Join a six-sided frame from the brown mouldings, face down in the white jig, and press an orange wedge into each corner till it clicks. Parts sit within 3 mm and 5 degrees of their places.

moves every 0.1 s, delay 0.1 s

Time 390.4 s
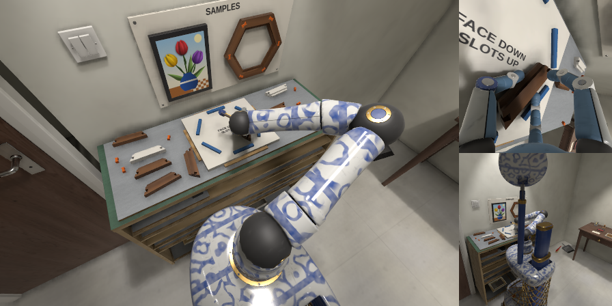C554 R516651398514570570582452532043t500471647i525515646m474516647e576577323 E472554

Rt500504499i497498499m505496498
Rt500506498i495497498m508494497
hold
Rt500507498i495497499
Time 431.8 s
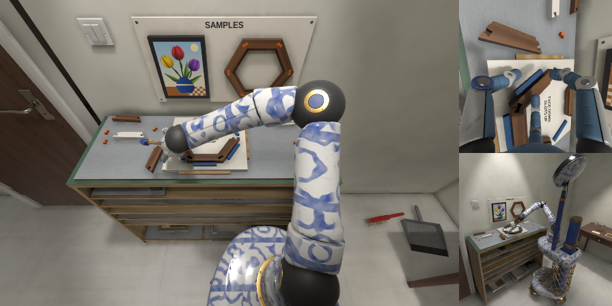C552 R443642370470576557554465576054t500465647i530517646m469518646e539561325 E500552

R469499502500532493500e427519501
R467501502499532494500e426528498
R464504503498531494500e423537492
R467510502498526495500e431540488
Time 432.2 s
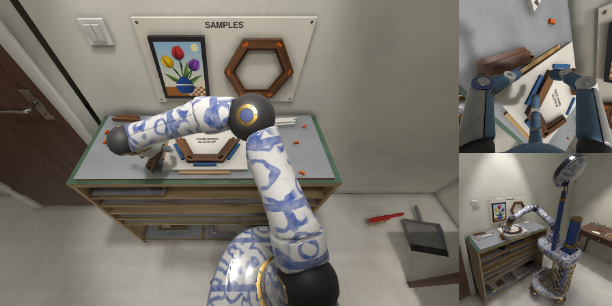C552 R431642372505579562580459545054t500465647i530517646m469518646e509568325 E500552

R475516500499517497500e450535489
R487515500500509498500e471524493
R495510500
hold
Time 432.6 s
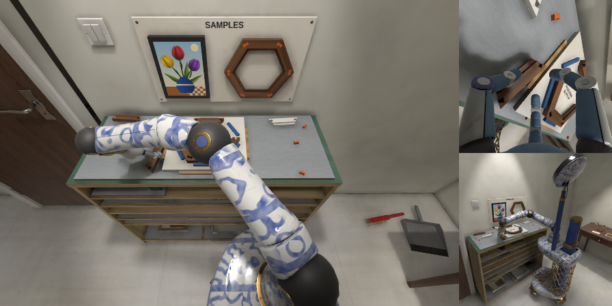C552 R422648372522579557586456527054t500465647i530517646m469518646e487582321 E500552

R501501500
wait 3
R500500500
hold
hold
R500506500t500502500i499499500m502499500
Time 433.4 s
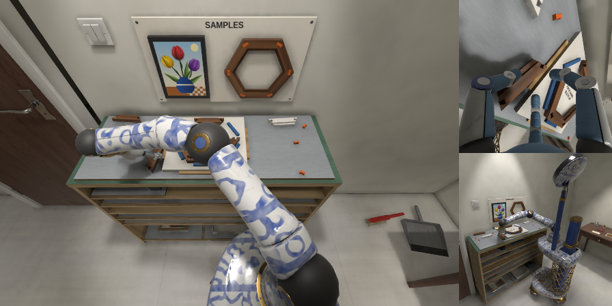C552 R422649372522579557586456527054t500465647i530517646m469518646e486583321 E500552

R500512501t500505499i494496499m506496499
R500515501t500501500i499499500m501499500
R500515500501500500500
R500512499
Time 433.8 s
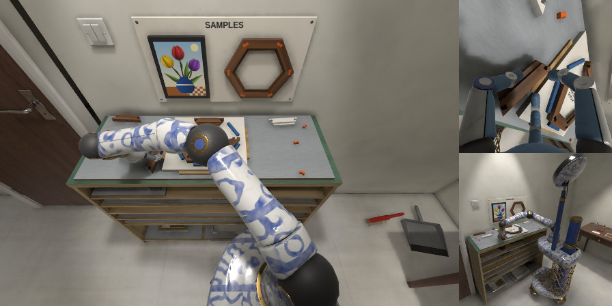C552 R422653372522579557586456527047t500468646i527515646m472516646e486585321 E500552

R500507499
R500503500
hold
Rt500499500
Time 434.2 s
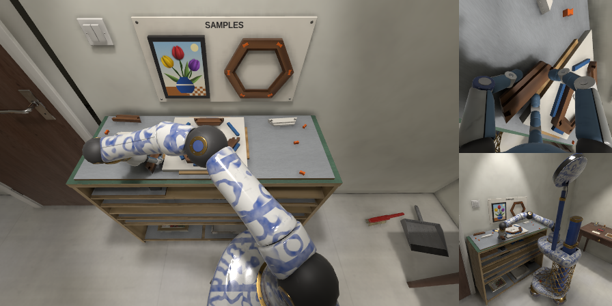C552 R422657372522578558586456527050t500467646i528516646m471517646e485587322 E500552

hold
Rt500501500i498499500m502499500
Rt500503500i497498500m504498500
Ri497498500
Rt500503500i497498500m504498500
Rt500499500i497498500m499500500
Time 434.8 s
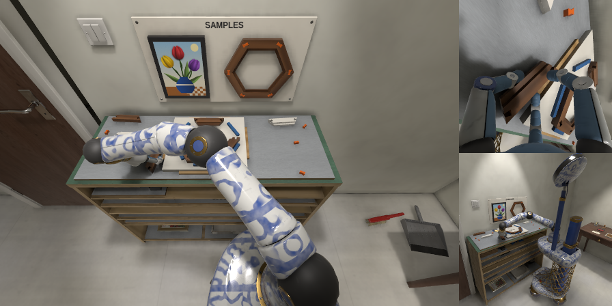C552 R422657372522579558586456527044t500470646i526515646m473516647e485587322 E500552

Rt500502500m503498499
Rt500504499i495497498m507495498
hold
Rt500506499i495498499m507495498
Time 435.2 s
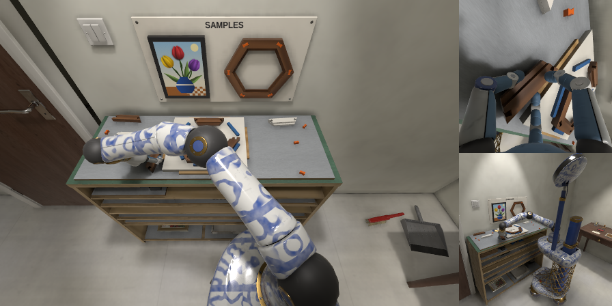C552 R422657372522578558586456527040t500470646i522512645m476515646e485587322 E500552

Ri497499499m505495498
hold
Rt500506498m504494498
hold
R500497500
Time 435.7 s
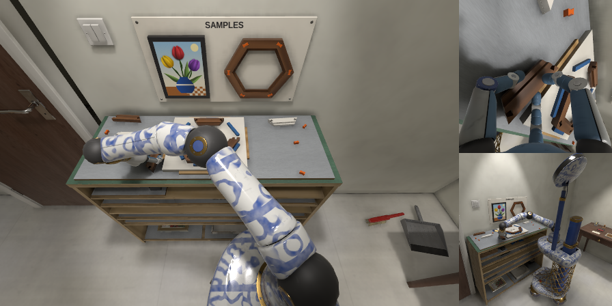C552 R422657372522578558586456527036t500471647i518511644m477516646e485587322 E500552

R501484500
R504470501500499500500m504493498e509486500
R520467507500496500500
R537471516500494500500
